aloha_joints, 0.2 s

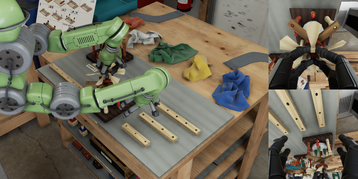R joints 35 -18 78 46 148 150 -72, 454 -319 1022, 13 48 -87, -97 26 0, 124, tips 19 -70 147, 18 70 147, -18 70 146, -18 -70 146. L joints -44 24 60 20 95 159 147, 472 -98 1067, -1 33 -94, -100 3 2, 5, tips 18 10 146, 18 -12 145, -18 -4 146, -18 5 145. Torso joints 820. Base. Camera -177 -999 1885, 51 57 -64, 73 -68 -2
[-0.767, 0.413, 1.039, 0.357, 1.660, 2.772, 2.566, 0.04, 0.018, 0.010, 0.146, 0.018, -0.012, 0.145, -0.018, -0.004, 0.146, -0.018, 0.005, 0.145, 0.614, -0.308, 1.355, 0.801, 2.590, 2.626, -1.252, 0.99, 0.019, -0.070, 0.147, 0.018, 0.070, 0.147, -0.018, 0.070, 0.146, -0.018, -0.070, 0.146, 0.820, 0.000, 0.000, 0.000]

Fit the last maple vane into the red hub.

[-0.768, 0.408, 1.057, 0.344, 1.650, 2.781, 2.558, 0.00, 0.018, -0.014, 0.131, 0.018, 0.023, 0.124, -0.018, 0.030, 0.121, -0.018, -0.029, 0.122, 0.615, -0.312, 1.358, 0.802, 2.589, 2.628, -1.254, 0.99, 0.019, -0.071, 0.147, 0.018, 0.070, 0.146, -0.018, 0.070, 0.146, -0.018, -0.070, 0.146, 0.820, 0.000, 0.000, 0.000]
